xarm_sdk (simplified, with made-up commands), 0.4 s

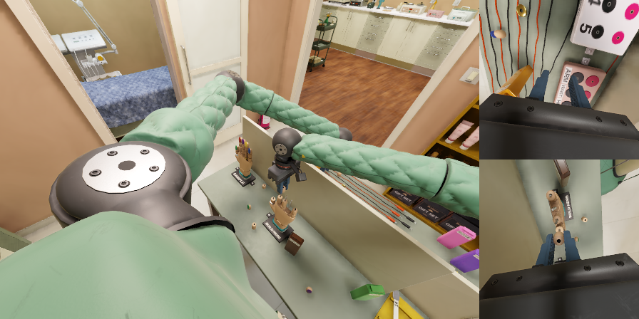R 488 304 1086, 0 -14 -99, -100 0 0, 19. L 812 306 953, 0 0 -100, -100 0 0, 38. Base. Head 53 46. Camera 115 72 1675, 41 55 -73, 80 -60 -1
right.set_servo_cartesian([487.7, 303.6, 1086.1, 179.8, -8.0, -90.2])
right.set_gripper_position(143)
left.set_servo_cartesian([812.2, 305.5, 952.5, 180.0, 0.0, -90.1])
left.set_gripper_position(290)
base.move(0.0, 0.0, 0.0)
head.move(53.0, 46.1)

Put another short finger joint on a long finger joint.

right.set_servo_cartesian([488.8, 302.9, 1062.8, 179.7, -8.0, -90.2])
right.set_gripper_position(0)
left.set_servo_cartesian([812.1, 306.0, 952.5, 180.0, 0.0, -90.0])
head.move(52.9, 46.0)
